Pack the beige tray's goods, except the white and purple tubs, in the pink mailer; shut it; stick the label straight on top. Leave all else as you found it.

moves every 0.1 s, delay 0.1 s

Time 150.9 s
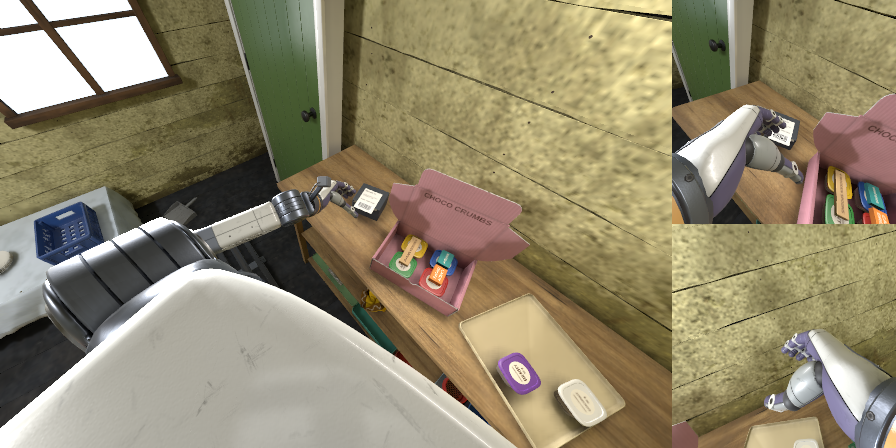C554 R644587233521546587593463497067t515505624i521587626m504588625r488588622l473591608e549620160 L511626363579561504505500400070t515495626i521410626m504412625r488411622l473409609e400604299 E536554

R525504553487494496500t500512500i500489500m500488500r500488500 L501500502t500498498i500510500m500512500r500511500l500513501
R525504552487494496500t500504500i500499500m500499500r500495500l500495499 L501500501t500492499i500511500m500505500r500510500l500504500
R525505551488494497500t501513498i500495499m500497499r500495500l500499499 L502500501t500489500i500505500m500505500r500505500l500504500
R523505552488493497500t500503500i500497500m500496500 L502501502t500489500i500505500r500503500
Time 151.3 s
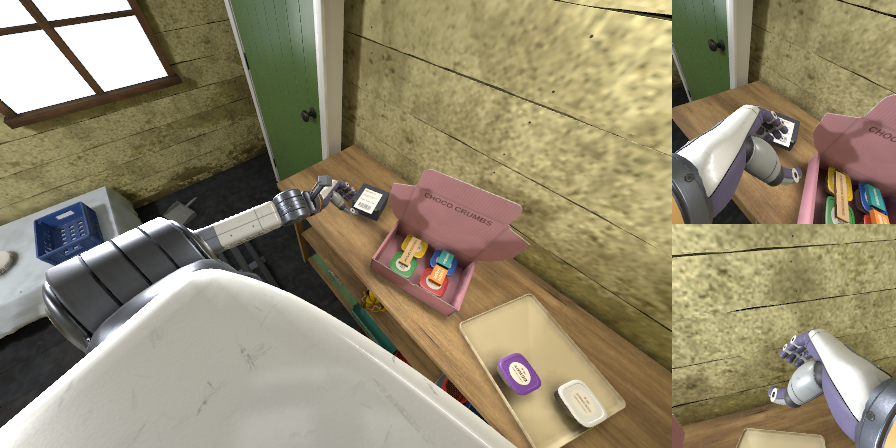C554 R654590254516560579590459513048t515516624i521579625m504581625r488578622l472580609e574620169 L512626364579561504505500400052t515489624i521423625m504422625r488423622l473420609e401605300 E536554

R516504551489494496500m500495500 L502501503t500498500m500503500
R506503548490495495500t500503500i500497500m500499500 L502500503t500497500l500501500
R490502544491495494500t500499500i500499500m500499500 L502500503t500497500i500502500m500501500
R476501540493495493500 L501500502t501492499i500504499m500502499
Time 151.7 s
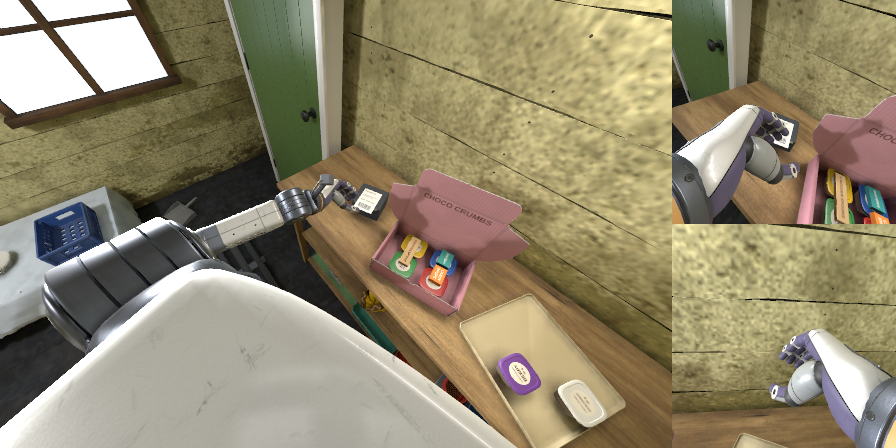C554 R657592274514570570586456527039t515521624i521574625m504577625r488576622l472578609e588617179 L513626365579561504505500400044t515484624i521425626m504425625r488424622l473422609e402605301 E536554

R465500536494496492500i500501500 L501500502t500498500i500499500m500499500
R458499534495496492500 L502500502500501500500m500499500
R455499535495496492500 L503500502
R455500535495496492500 L502500503
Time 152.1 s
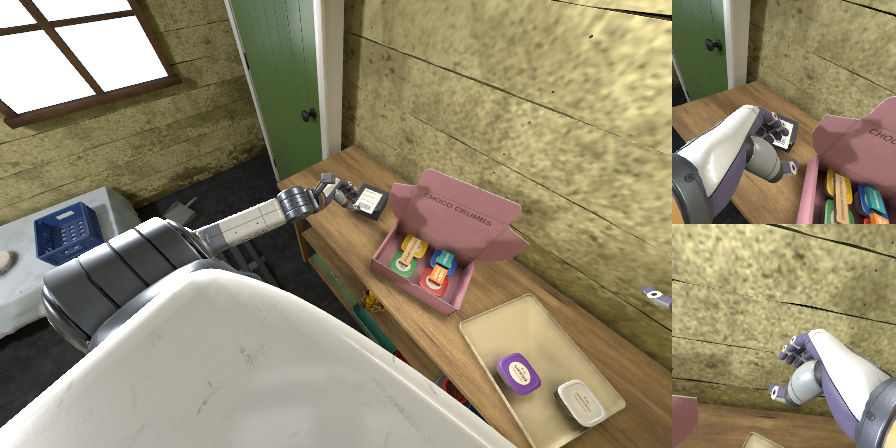C554 R641592289519574564578449536042t515518624i521575625m504575625r488576622l472578609e587621190 L514626366579561503504500400042t515481624i521425625m504425625r488424622l473422609e403605302 E536554

R455500535496496492500 L502501503
R455500534496495492500 L502501503
R456500533495496492500 L502500502
R456499534495496491500 L503500502
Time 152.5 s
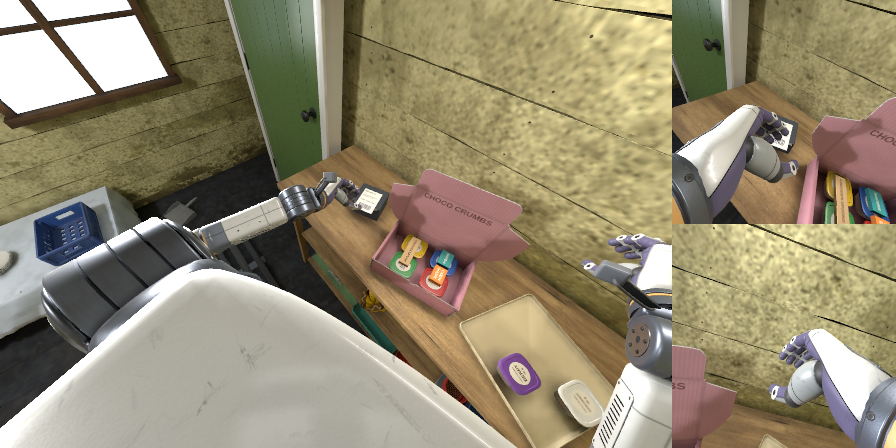C554 R622592304524576560569443544042t515518624i521575625m504575625r488576622l472578609e581625202 L515626367579561503504500400042t515481624i521425626m504425625r488424622l473422609e404606303 E536554

R456500535495496492500 L503500502
R455501535495496492500 L502500503
R455500534495496492500e495498530 L502500503
R455499535495495492500e512491527 L502500502
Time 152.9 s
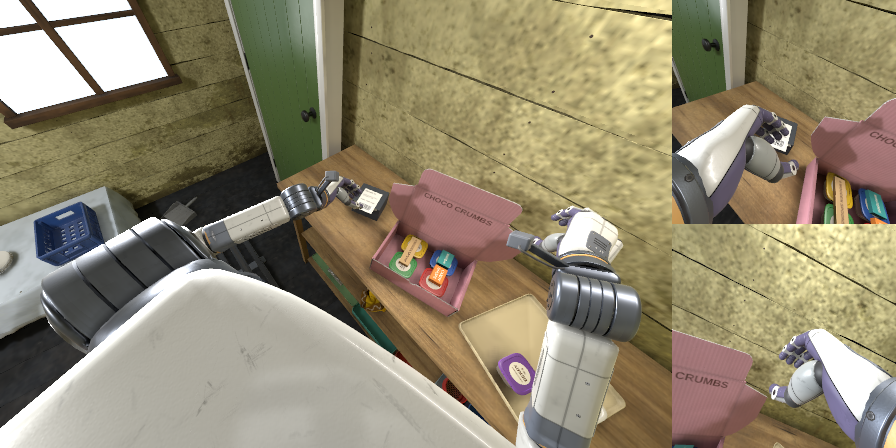C554 R603592318531577556559438552042t515518624i521575625m504575625r488576622l472578609e576626216 L516626368579561503504500400042t515481624i521425626m504425625r488424622l473422609e405606304 E536554

R457500534495495492500e517487529 L502500502
R459501534495496493500e517485532 L503501502
R465502535496496494500e518481533 L502501502
R476504535497497494500e520478531 L501501502
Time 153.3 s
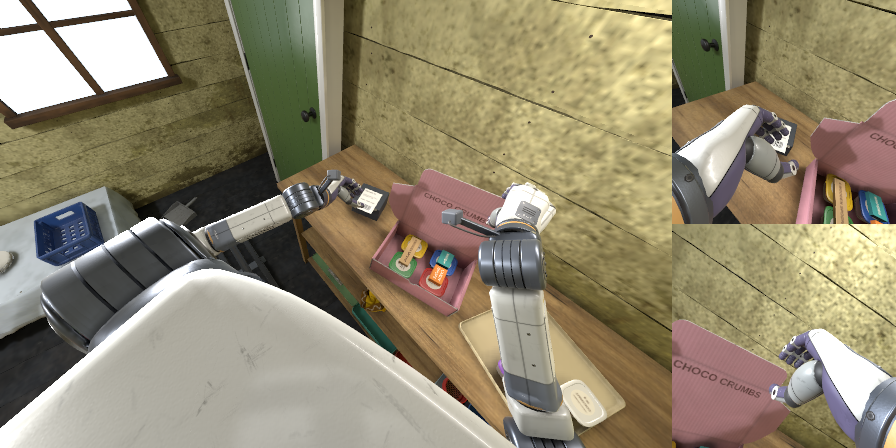C554 R586592333536577553549436559042t515518624i521575625m504575625r488576622l472578609e583619230 L517627369579562503504500400042t515481624i521425626m504425625r488424622l473422609e406607304 E536554

R491508533498498496500e518480524 L501500502
R505511530499499498500e510487517 L502500502
R512515526499499500500e504493509 L502499501
R513518520 L502500501
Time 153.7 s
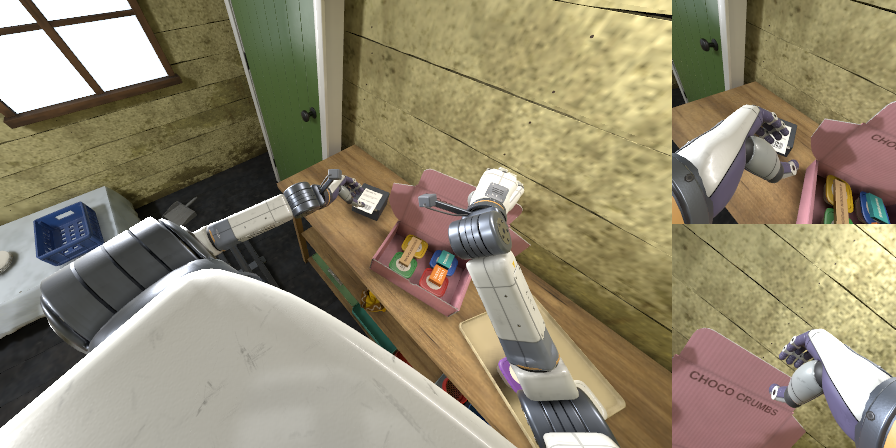C554 R586597346538577551545436562042t515518624i521575625m504575625r488576622l472578609e588613238 L517627369579561503504500400042t515481624i521425626m504425625r488424622l473422609e407607305 E536554

R510518514 L501500501500501500500
R506517509
R504513505
R503508503 L500500500
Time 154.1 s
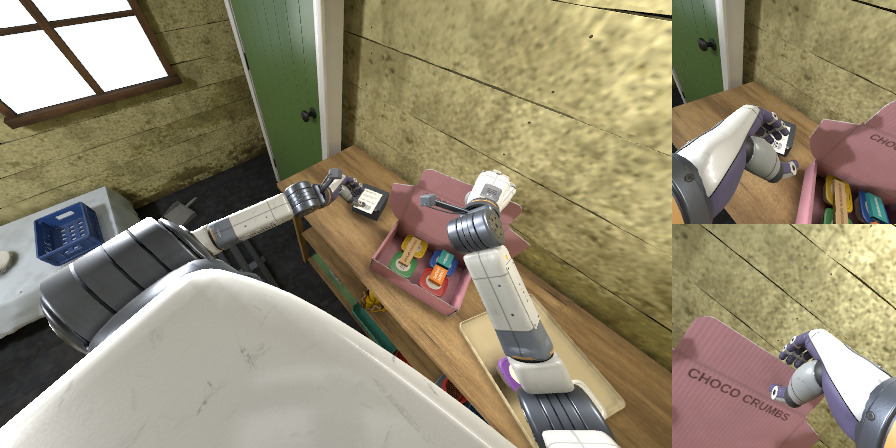C554 R589604351538577551545436562042t515518624i521575625m504575625r488576622l472578609e587614237 L518627370579561502503500400042t515481624i521425626m504425625r488424622l473422609e407607306 E536554

R502504501
hold
R500500500
hold
Rt500504500i500495500m500495500r500495500l500494500
hold
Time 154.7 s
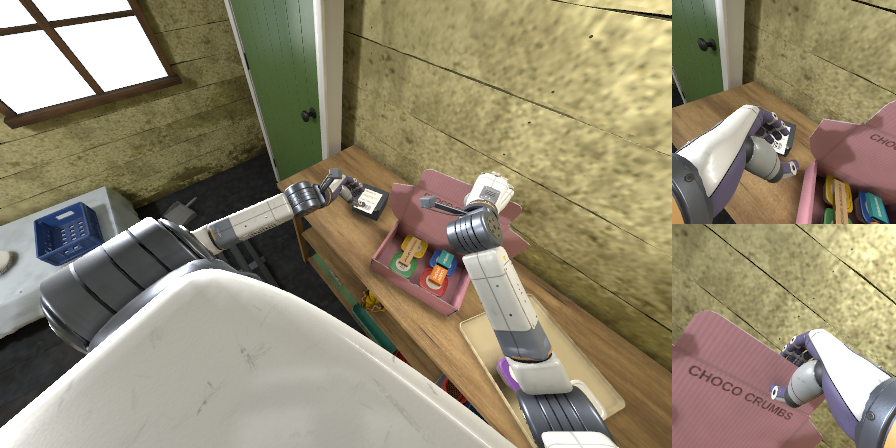C554 R590605351538577552545436562042t515518624i521575625m504575625r488576622l472578609e587614237 L518627370579561502503500400042t515481624i521425626m504425625r488424622l473422609e407607306 E536554

Rt500504500i500495500m500495500r500495500l500494500
Rt500504500i500495500m500495500r500495500l500494500
Ri500495500m500495500r500495500l500495500
Rt500503500i500495500m500495500r500495500l500495500
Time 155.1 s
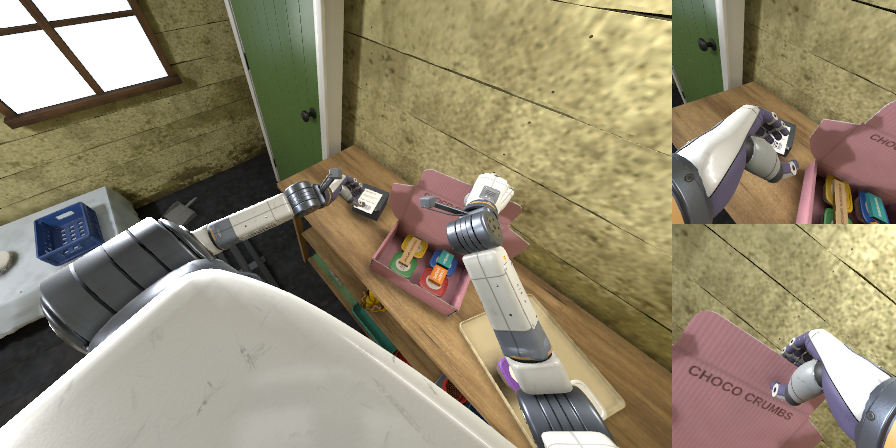C554 R590605351538577552545436562030t515523624i521568625m504568625r488569622l472570609e587614237 L518627370579561502503500400042t515481624i521425626m504425625r488424622l473422609e407607306 E536554

Rt500504500i500495500m500495500r500495500l500495500
Ri500495500m500495500r500495500l500495500
Rt500504500i500495500m500495500r500495500l500495500
Rt500504500i500495500m500495500r500495500l500495500
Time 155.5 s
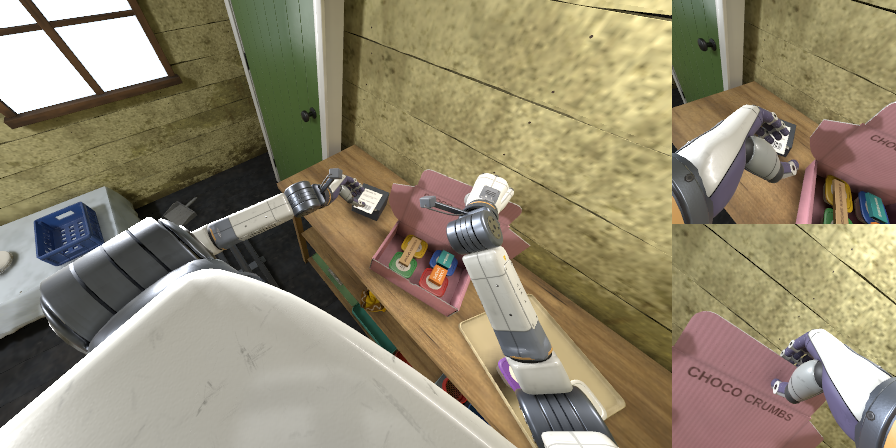C554 R590605351538577552545436562020t515527624i521562625m504562625r488563622l472564609e587614237 L518627370579561502503500400042t515481624i521425626m504425625r488424622l473422609e407607306 E536554

Rt500504500i500495500m500495500r500495500l500495500
Rt499500500i500494500m500495500r500494500l501501500
Ri500494500m500495500r500494500
Ri500494500m500495500r500494500
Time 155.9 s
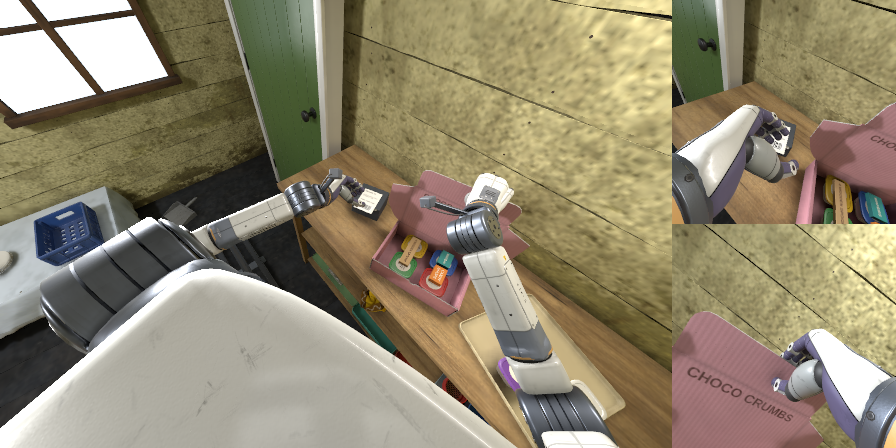C554 R590605351538577552545436562012t515529625i521556626m504556625r488556622l472562609e587614237 L518627370579561502503500400042t515481624i521425626m504425625r488424622l473422609e407607306 E536554

Rt500503500i500498500m500500499r500494500
Rt501510498i500496498m500500499
Rt501517495i499492496m500499498
Rt502519494i499491496m500497499r500497498
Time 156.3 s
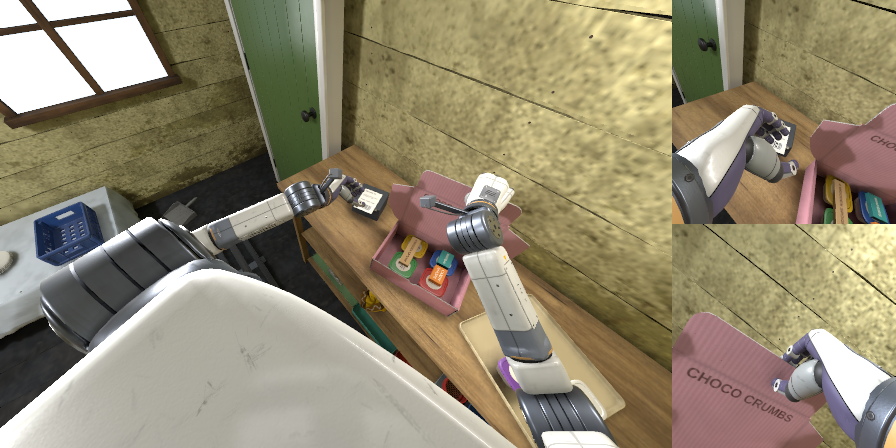C554 R590605351538577551545436562009t515530625i521553626m504554624r487550622l473563609e587614237 L518627370579561502503500400042t515481624i521425626m504425625r488424622l473422609e407607306 E536554

R500500500501500499500
R498500499504499497500m500498499r501495498
R497502498508499495500t501516495m500498500
R495505495511500492500i500493498
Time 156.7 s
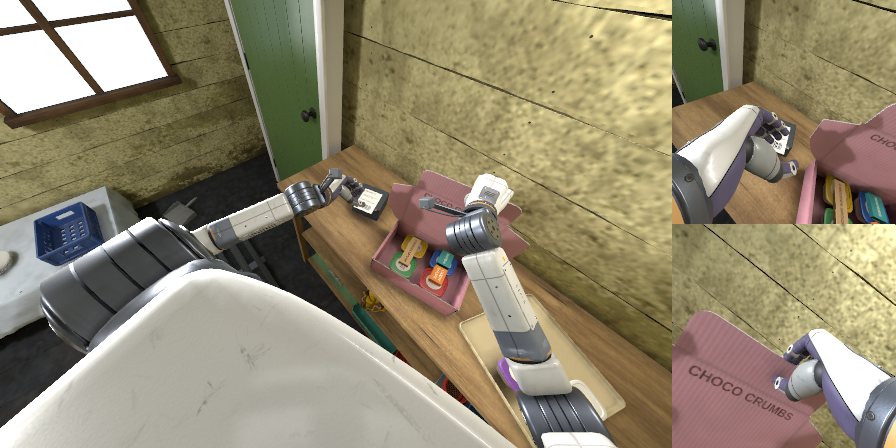C554 R589605351539575553544434561004t515532624i521551624m504551623r487550622l472563609e587614236 L518627370579561502503500400042t515481624i521425626m504425625r488424622l473422609e407607305 E536554

R493508493514500490500t502517495
R493513492515500489500m500499499e494512478
R493519492515500489500t502516495i499490496r501495497
R494526493515500489500
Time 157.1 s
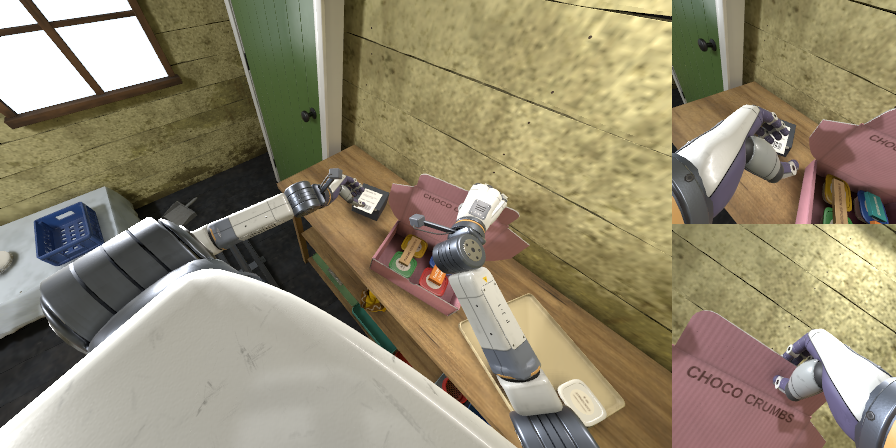C554 R587606348548556567533417545004t515533624i522554626m504551624r487551623l472563609e584620228 L518626370579561502503500400042t515481624i521425626m504425625r488424622l473422609e407607306 E536554

R495530494515500489500t501512497i499489496m500497499r501493497
R496531497515500489500i499492497m501495498r502492496
R498532499513500490500
R500529501510499493500
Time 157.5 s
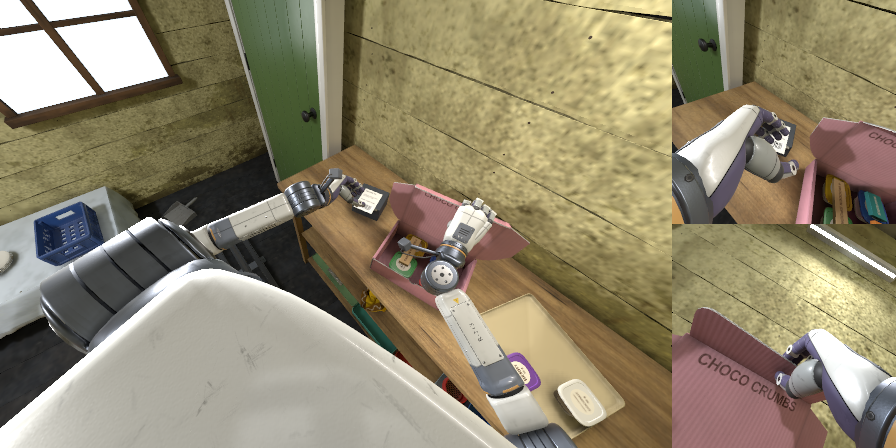C554 R585614346556531577518405526000t515538623i522552625m504552625r487552623l472563609e582622224 L518626370579561502503500400042t515481624i521425626m504425625r488424622l473422609e407607306 E536554

R500522503508499495500
R500514503
Rm500494496r501494497
hold
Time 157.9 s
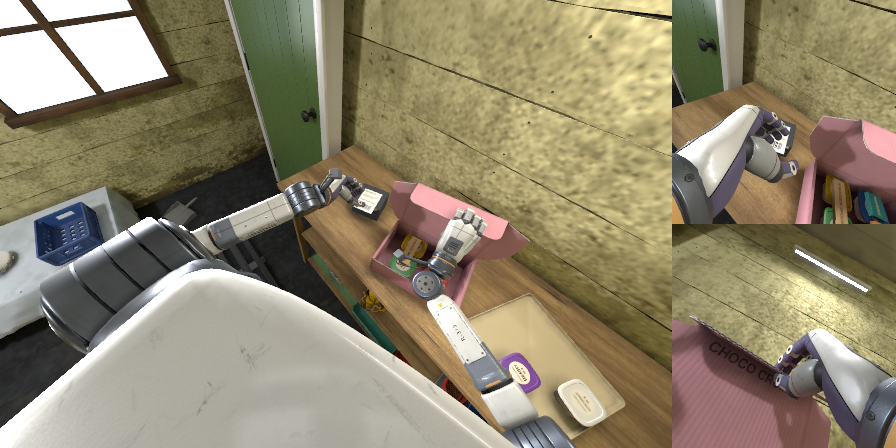C554 R585619346557519580511402516000t515537623i521552625m505553625r488551622l473563609e581622226 L518626370579561502503500400042t515481624i521425626m504425625r488424622l473422609e407607306 E536554

hold
Rt501507498i499493498m500495498r500496498 L502501503
R500506502t500502499i500498499m500498499r500498499 L502501504
R499505502t500499500i500501500m500501500r500501500l500501500 L504501505
